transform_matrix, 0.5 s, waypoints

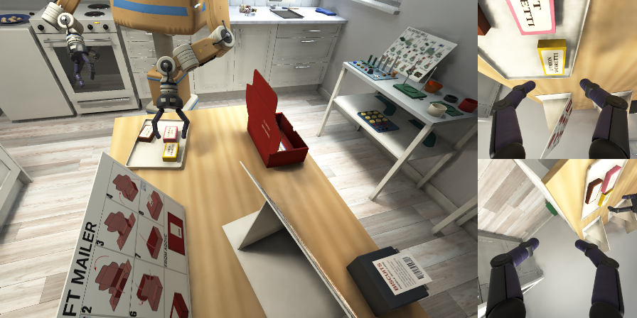R 441 -129 1007, 59 46 -67, 0 82 57, 60, tips 0 -39 146, 0 38 147. L 581 294 928, 54 17 -83, -29 96 0, 74, tips 0 46 146, 0 -45 147. Base. Camera 1173 654 1465, -70 -12 -70, -23 97 6
right matrix: -0.810 0.001 0.586 0.441 0.336 0.821 0.462 -0.129 -0.481 0.571 -0.666 1.007; gripper: 0.060; thumb: 0.000 -0.039 0.146; index: 0.000 0.038 0.147
left matrix: -0.790 -0.295 0.537 0.581 -0.243 0.956 0.167 0.294 -0.563 0.001 -0.827 0.928; gripper: 0.074; thumb: 0.000 0.046 0.146; index: 0.000 -0.045 0.147
base: 0.000 0.000 0.000

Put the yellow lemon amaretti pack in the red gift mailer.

right matrix: -0.810 0.001 0.586 0.441 0.335 0.821 0.462 -0.130 -0.481 0.571 -0.666 1.007; gripper: 0.059
left matrix: -0.783 -0.286 0.552 0.595 -0.235 0.958 0.164 0.286 -0.576 -0.001 -0.818 0.922
